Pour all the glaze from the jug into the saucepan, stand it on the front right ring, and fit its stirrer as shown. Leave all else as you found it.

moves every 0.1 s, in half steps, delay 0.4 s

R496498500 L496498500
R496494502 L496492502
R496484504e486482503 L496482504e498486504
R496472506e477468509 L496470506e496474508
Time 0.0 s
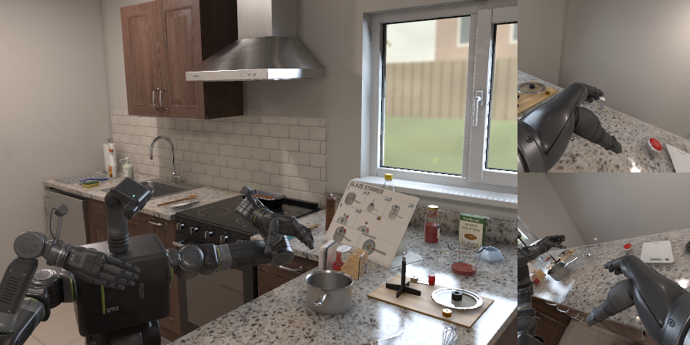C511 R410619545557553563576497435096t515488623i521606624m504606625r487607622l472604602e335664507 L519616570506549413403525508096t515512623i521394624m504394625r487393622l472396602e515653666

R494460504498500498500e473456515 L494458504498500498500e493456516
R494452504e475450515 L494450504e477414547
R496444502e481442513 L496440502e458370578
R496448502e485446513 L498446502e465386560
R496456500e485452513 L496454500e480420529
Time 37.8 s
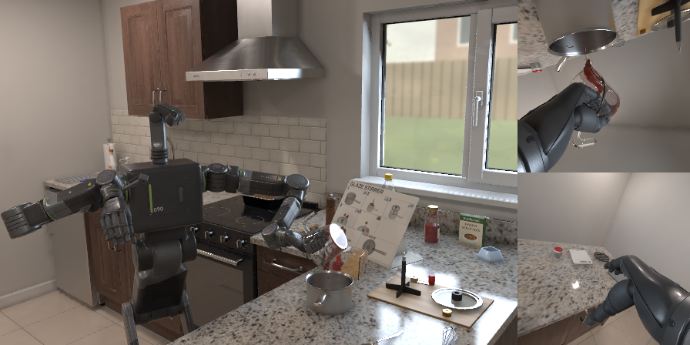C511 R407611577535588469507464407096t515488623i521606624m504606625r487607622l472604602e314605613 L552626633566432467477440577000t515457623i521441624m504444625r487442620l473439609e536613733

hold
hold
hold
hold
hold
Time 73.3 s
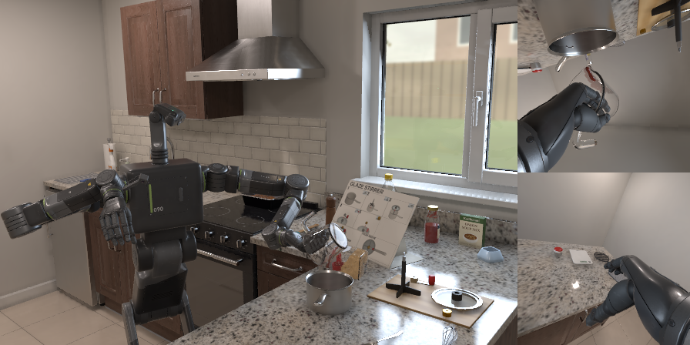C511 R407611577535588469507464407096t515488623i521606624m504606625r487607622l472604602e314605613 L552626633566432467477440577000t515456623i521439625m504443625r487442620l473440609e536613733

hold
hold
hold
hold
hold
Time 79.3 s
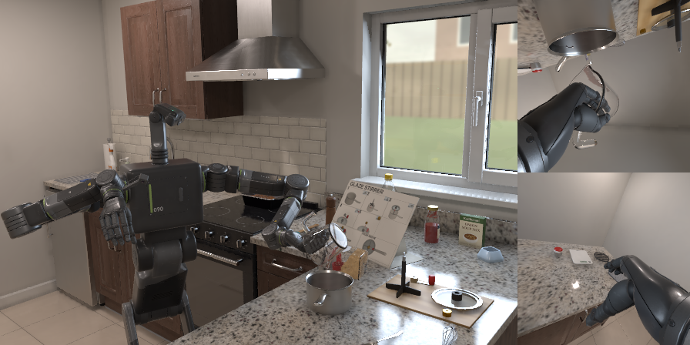C511 R407611577535588469507464407096t515488623i521606624m504606625r487607622l472604602e314605613 L552626633566432467477440577000t515456623i521439625m504443625r487442620l473440609e536613733

hold
hold
hold
hold
hold
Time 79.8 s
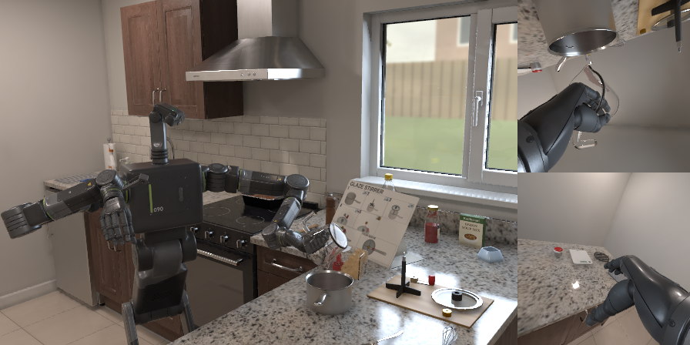C511 R407611577535588469507464407096t515488623i521606624m504606625r487607622l472604602e314605613 L552626633566432467477440577000t515456623i521439625m504443625r487442620l473440609e536613733

L500494502498500502500
L502494500500496508500
L508490498501492514500
L512488497505488522500
L514486495506486528500
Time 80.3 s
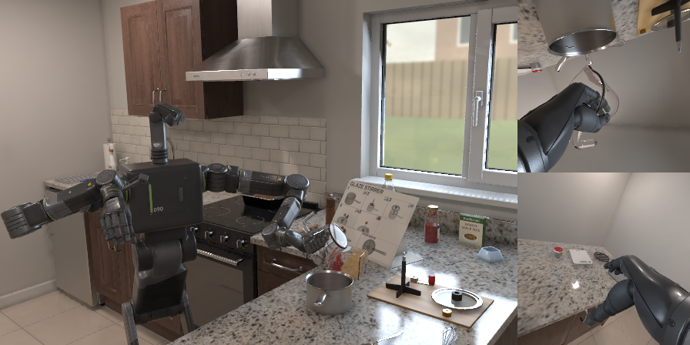C511 R407611577535588469507464407096t515488623i521606624m504606625r487607622l472604602e314605613 L552626633566432467477440577000t515456623i521439625m504443625r487442620l473440609e536613733

L516488495506486532500
L518486497506484534500
L520488499504484534500
L520488501502484534500
L522490503502484536500e501476486
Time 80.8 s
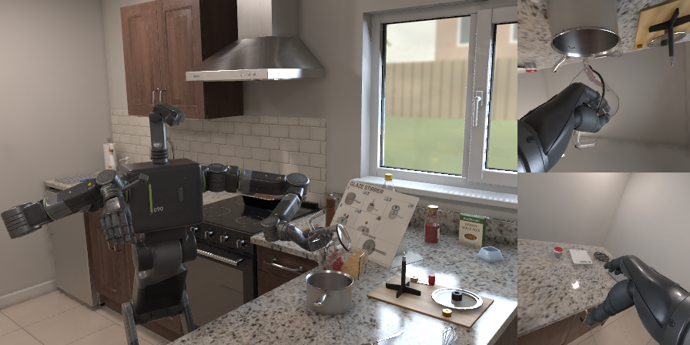C511 R407611577535588469507464407096t515488623i521606624m504606625r487607622l472604602e314605613 L555626632579447470482433572000t515456623i521439625m504443625r487442620l473439609e536611731

L522490503500486536500
L524492505498486536500i499511496r501504498
L524492507498486536500
L523492511496486538500
L521492513494486538500
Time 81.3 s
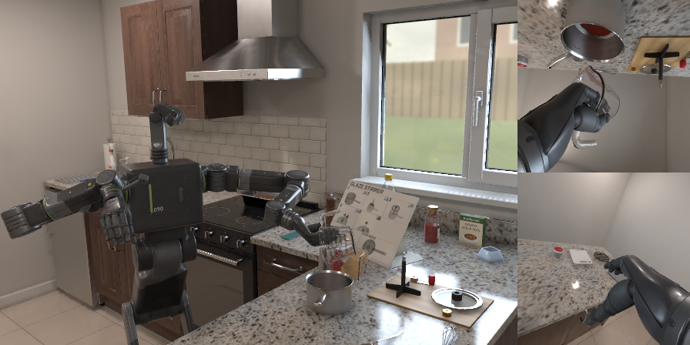C511 R407611577535588469507464407096t515488623i521606624m504606625r487607622l472604602e314605613 L562625632595476481494425566000t515456623i521439625m504443625r487442621l473439609e536607728

L521494515494486536500
L519492515492486536500
L519494517490486534500
L517494519488486533500
L517494521486486533500
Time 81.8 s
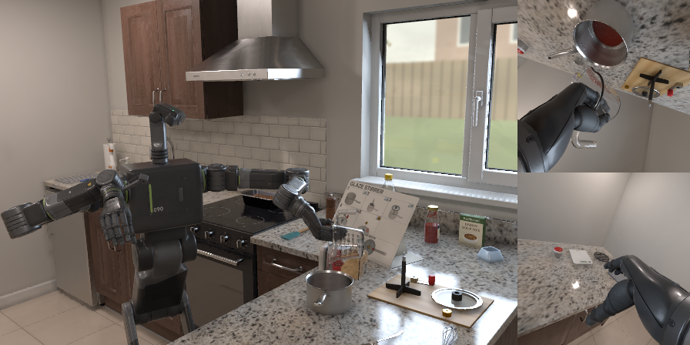C511 R407611577535588469507464407096t515488623i521606624m504606625r487607622l472604602e314605613 L568626635599508493511427568000t515455623i520439624m504443625r488442620l472438609e537603728

L515494523484484533500
L513496525484484533500t499472483m501509496r500503499l500503500
L511498525484486533500
L509498524484486531500
L507498526484484531500t498474484i500514495r500504498l500505499
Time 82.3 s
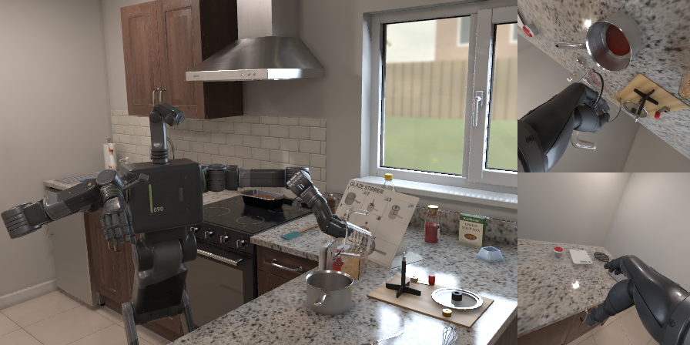C511 R407611577535588469507464407096t515488623i521606624m504606625r487607622l472604602e314605613 L573627639592538503523438576000t515455623i520438625m504443625r488442620l472438609e537601730

L503500526482484531500
L501500526480484531500
L499500528480484529500
L498500530480482529500
L494500530479480527500
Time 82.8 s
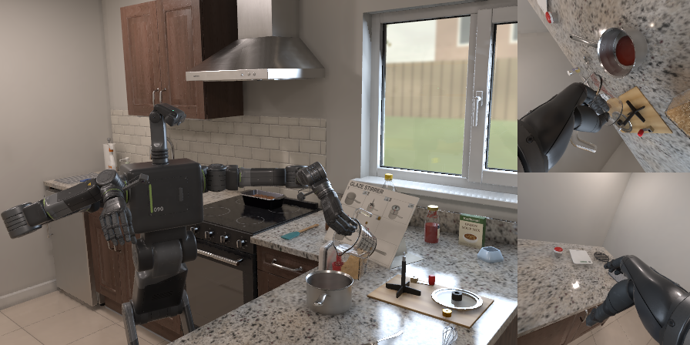C511 R407611577535588469507464407096t515488623i521606624m504606625r487607622l472604602e314605613 L576629646576564509527456586000t515454622i520437625m504443626r487442620l472437610e537601735

L491496528479478523500
L487494527477476519500
L485490527477472517500t498475486l501505499
L483488527477472515500
L483486525477470513500
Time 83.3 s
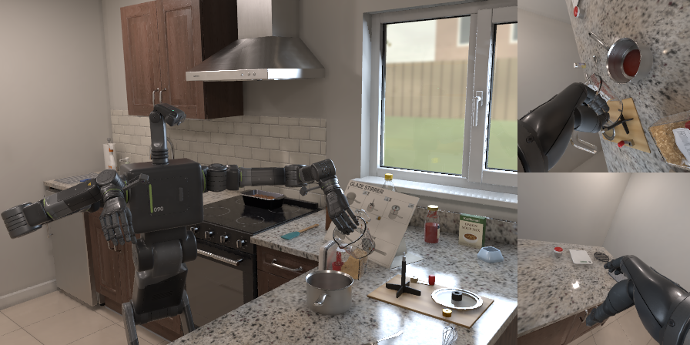C511 R407611577535588469507464407096t515488623i521606624m504606625r487607622l472604602e314605613 L575631653555583507521478595000t515454622i520437625m504443626r487442620l472437610e537602743

L483484525477468511500
L481482525479468509500
L479482523480468507500
L479482523480468505500
L477482523480466505500
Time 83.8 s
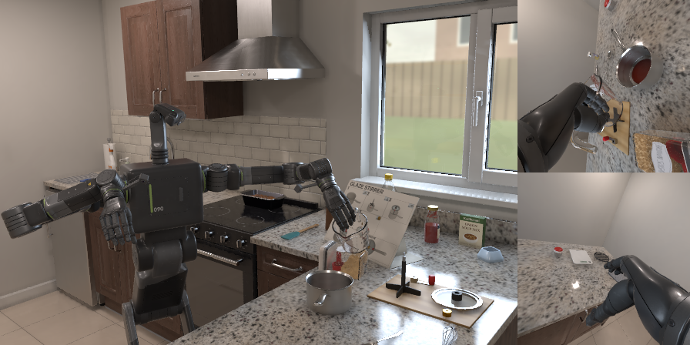C511 R407611577535588469507464407096t515488623i521606624m504606625r487607622l472604602e314605613 L571630659541591502498498600000t515454622i520437625m504443626r487442620l473438610e535601754

L479480523480466505500
L479480523480466505500
L479480523480468505500
L477482523480468505500
L479482523482468505500
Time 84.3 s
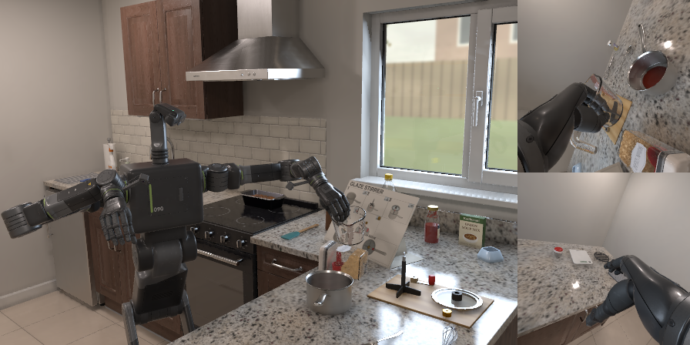C511 R407611577535588469507464407096t515488623i521606624m504606625r487607622l472604602e314605613 L567627665535594498468514594000t515454622i520437625m504444625r487443620l473438610e531600764

L481482521484468505500
L481484517484472503500t497475486i501515495r500502500l502504499
L485486513488478503500
L487490509492486502500
L492492504496492500500
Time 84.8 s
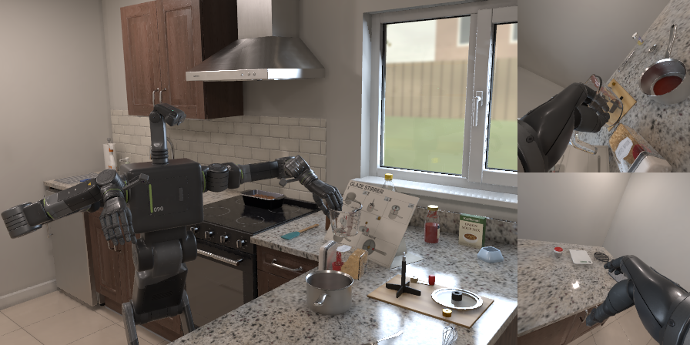C511 R407611577535588469507464407096t515488623i521606624m504606625r487607622l472604602e314605613 L562624671531595491442526577000t516454622i520437625m504444625r487443620l473438610e528598771

Li499514495r500503499l500503499
L498494500
hold
hold
hold
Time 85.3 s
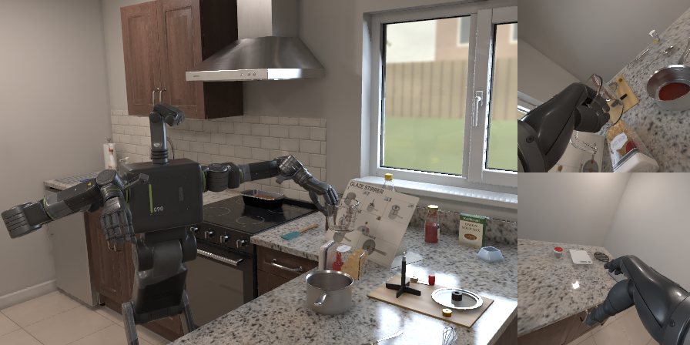C511 R407611577535588469507464407096t515488623i521606624m504606625r487607622l472604602e314605613 L559623673530595488431530565000t516455622i521438625m504444625r487443620l474438609e527597773

hold
hold
hold
hold
B504502498
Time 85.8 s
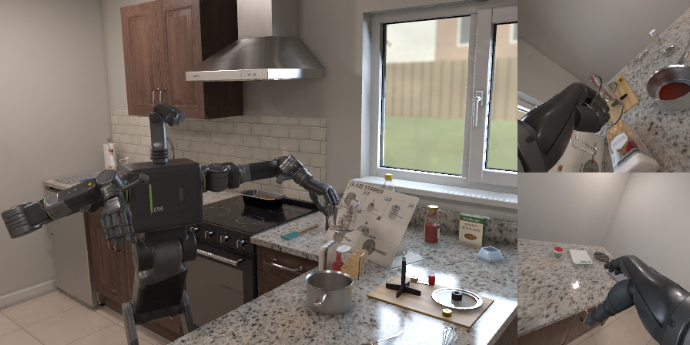C511 R407611577535588469507464407096t515488623i521606624m504606625r487607622l472604602e314605613 L559623673530595488431530566000t516454622i520437625m504444625r487443620l473439609e527597773

B514507493
B527513486
B539518480
B549522476
B556526473
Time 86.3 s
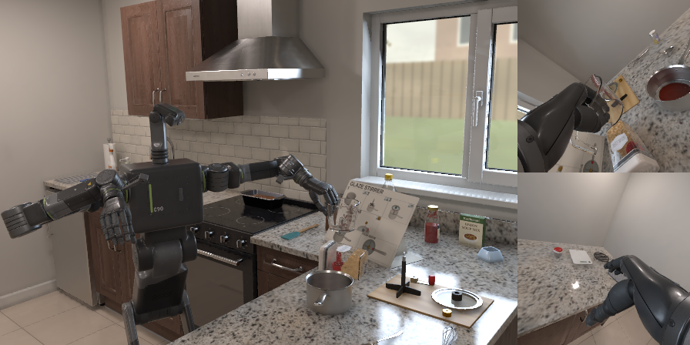C511 R407611577535588468507464407096t515488623i521606624m504606625r487607622l472604602e314605613 L560622673530595488431530566000t516455622i520437625m504444625r487443620l473439609e528597773

Lt496475487i501515495r501503499l499502499 B558527472
B556526472
B551523475
B544520478
B533516483
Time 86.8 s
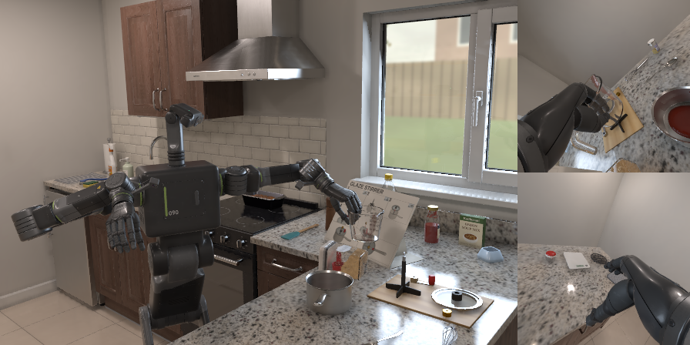C511 R417611560532588466499464407096t515488623i521606624m504606625r487607622l472604602e326605605 L577623643529595486437530571000t516455622i520437625m504444625r487443620l473439609e550598749

B521510489
hold
hold
hold
hold
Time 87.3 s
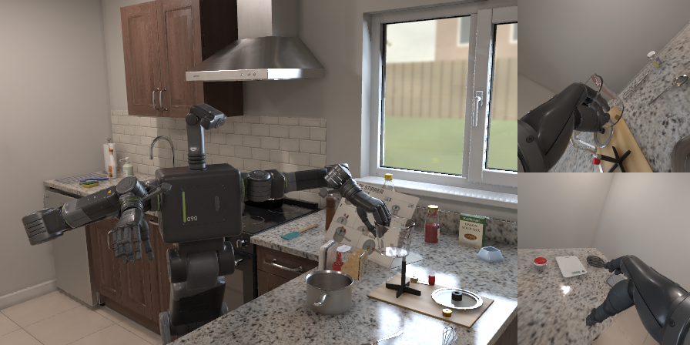C511 R425611543529589464492465407096t515488623i521606624m504606625r487607622l472604602e337605596 L591623613527595484442530576000t515455623i521438625m504444625r487443621l473438609e574597720

hold
hold
hold
hold
hold
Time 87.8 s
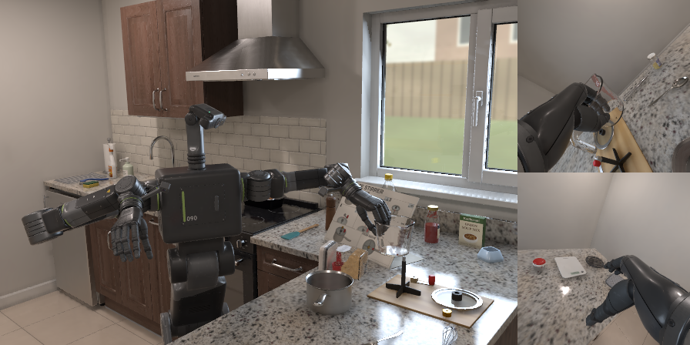C511 R424611545529588463491464407096t515488623i521606624m504606625r487607622l472604602e339605595 L590622614528595483443530576000t515455623i521438625m504444625r487443621l473438609e576597717

hold
L496494502
hold
hold
hold
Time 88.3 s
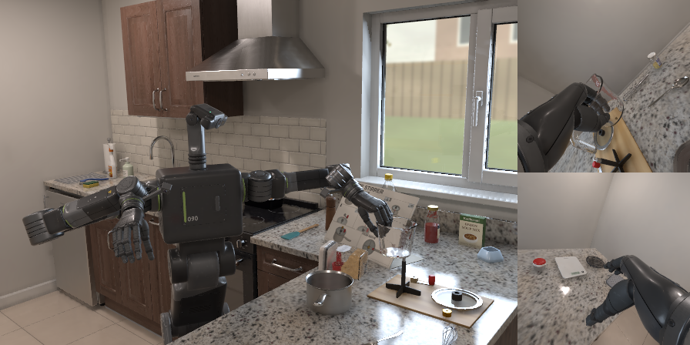C511 R425611544529588463492464407096t515488623i521606624m504606625r487607622l472604602e339605594 L591623613528595483443530576000t515455623i521438625m504444625r487443621l473438609e576598717

hold
hold
hold
hold
hold
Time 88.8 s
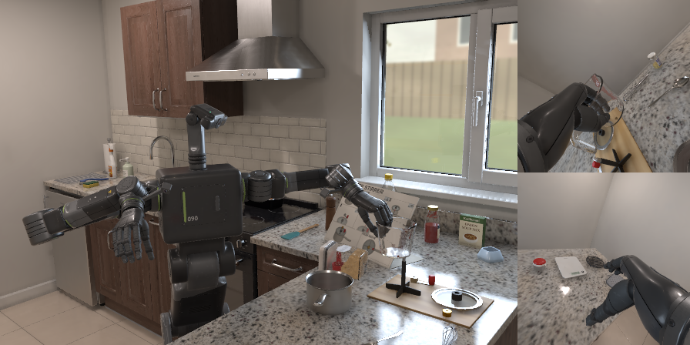C511 R425611544529588463492464407096t515488623i521606624m504606625r487607622l472604602e339605594 L591623613527595483443530576000t515455623i521438625m504444625r487443621l473438609e576597717

hold
hold
hold
hold
hold
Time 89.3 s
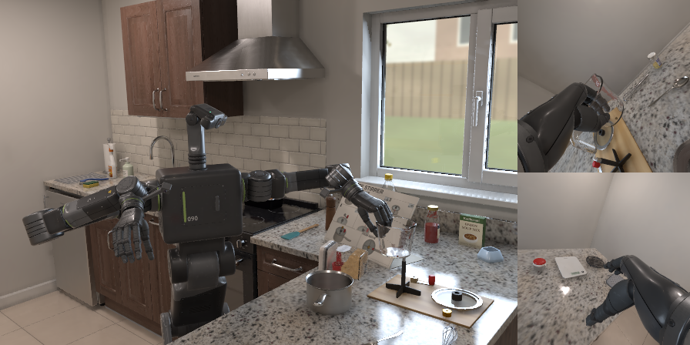C511 R425611544529588463492464407096t515488623i521606624m504606625r487607622l472604602e339605594 L591623613528595483443530576000t515455623i521438625m504444625r487443621l473438609e576597717

Lt496475486m500508497l501503499
hold
hold
Lm501508496l500502500
hold
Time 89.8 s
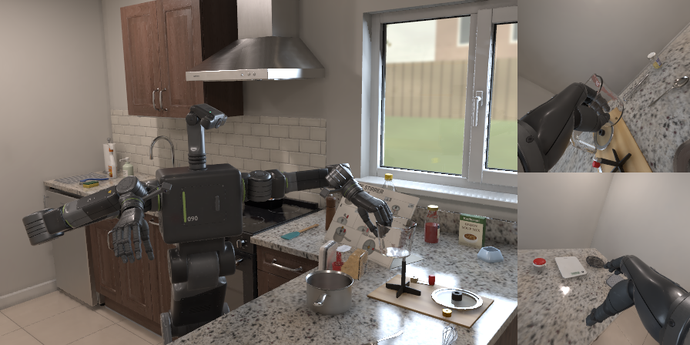C511 R425611544529588463492464407096t515488623i521606624m504606625r487607622l472604602e339605594 L591623613528595483443530576000t515455623i521438625m504444625r487443621l473438609e576597717

hold
hold
hold
hold
hold
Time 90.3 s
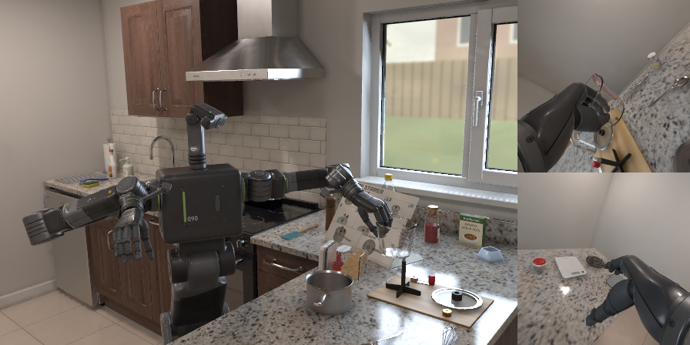C511 R425611544529588463492464407096t515488623i521606624m504606625r487607622l472604602e339605594 L591623613528595483443530576000t515455623i521438625m505444626r487443621l474437609e576597717

hold
hold
hold
hold
hold
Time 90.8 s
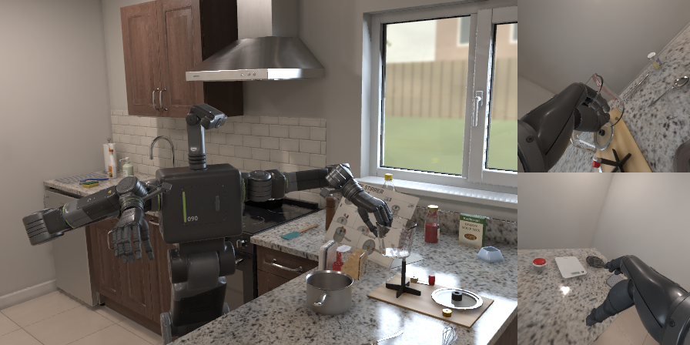C511 R425611544529588463492464407096t515488623i521606624m504606625r487607622l472604602e339605594 L591623613528595483443530576000t515455623i521438625m505444626r487443621l474437609e576597717

Lr500504498l499502499
L498494502
L513500511500492498500
L537510526500482498500
L560520541498472500500
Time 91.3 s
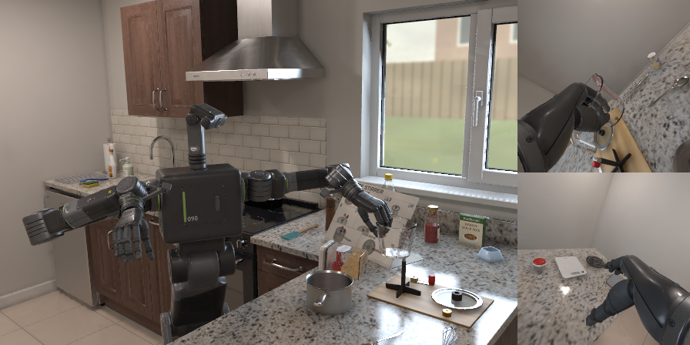C511 R425611544529588463492464407096t515488623i521606624m504606625r487607622l472604602e339605594 L591623613528595483443530576000t515455623i521438625m505444626r487443621l474437609e576597717

L573524550498464500500
L581526554498460500500t497476487r501504498l499502500
L581528556500460498500
L581528556500460498500
L583528557500458498500
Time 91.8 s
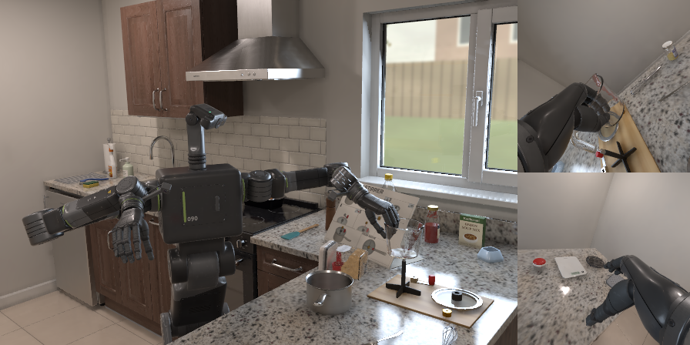C511 R425611544529588463492464407096t515488623i521606624m504606625r487607622l472604602e339605594 L600626619529595487432530567000t515455623i521438625m505444626r487443621l473437609e575597720

L583526555498460498500
L583528555500460500500
L583526555500460500500
L585528555500458498500
L585528557500458498500
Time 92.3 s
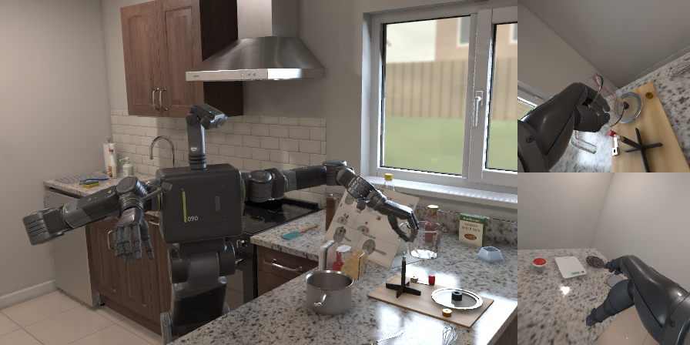C511 R425611544529588463492464407096t515488623i521606624m504606625r487607622l472604602e339605594 L623635634531595498412529538000t516455623i522438625m505444626r488443620l473437609e574595723

L583528555500460498500
L583526555500460498500
L583526555500460498500
L583526555500460498500
L583526555500460498500
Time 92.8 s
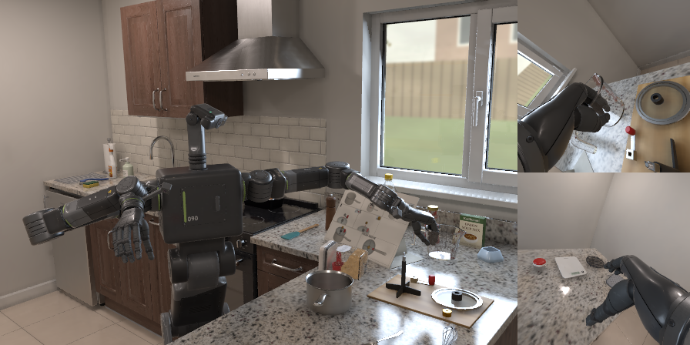C511 R425611544529588463492464407096t515488623i521606624m504606625r487607622l472604602e339605594 L645644648528596508404528505000t516455623i522438625m505444626r488443620l473437609e575597719

L577526550500464498500
L570526546502466500500e510526418
L560528537502470498500
L545534526502478498500
L531548520502486498500
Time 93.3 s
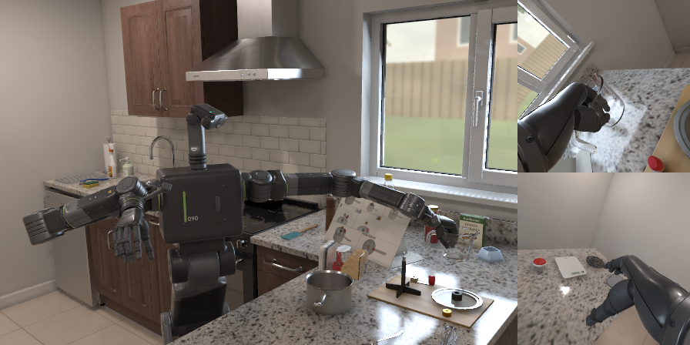C511 R425611544529588463492464407096t515488623i521606624m504606625r487607622l472604602e339605594 L668653663523596516408527470000t516455623i522438625m505444626r488443620l473437609e579602707

L515546513502492498500
L504536504
L498526500
L496520500
L496516500
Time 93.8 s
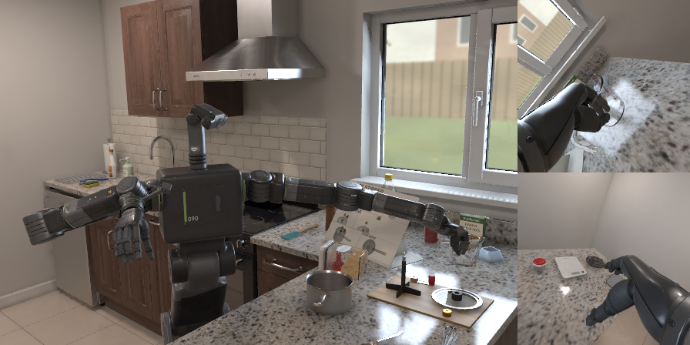C511 R425611544529588463492464407096t515488623i521606624m504606625r487607622l472604602e339605594 L681664672518596521416526452000t516455623i522438625m505444626r488442620l473437609e580610686

L496514500e489518447
L494506500e487514451
L492504502e493508474
Le498506494
L496496502500500498500
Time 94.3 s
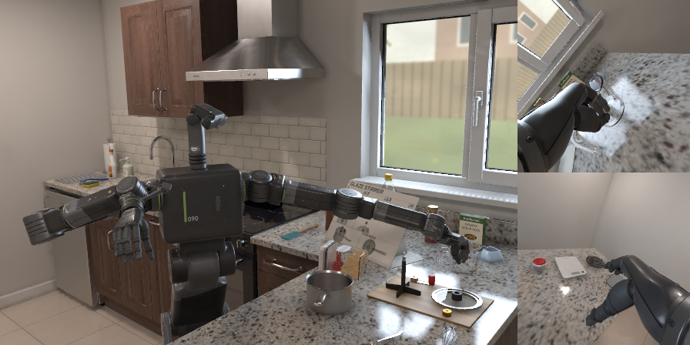C511 R425611544529588463492464407096t515488623i521606624m504606625r487607622l472604602e339605594 L681671672518596521417526452000t516455623i522438625m505444626r488443620l473437609e578615677

hold
Lt498476487i499514494m500509495l500503499
Le500498494
Le499494486
Le499490480
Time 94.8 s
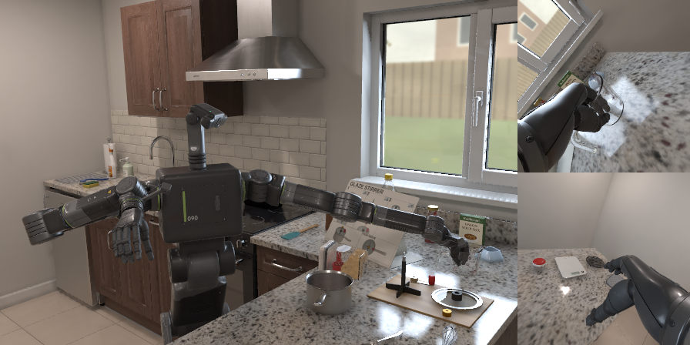C511 R425611544529588463492464407096t515488623i521606624m504606625r487607622l472604602e339605594 L681673672518596522417527452000t515455623i522438625m505444626r488442620l473437609e576617671

Ll499501500
hold
hold
hold
hold
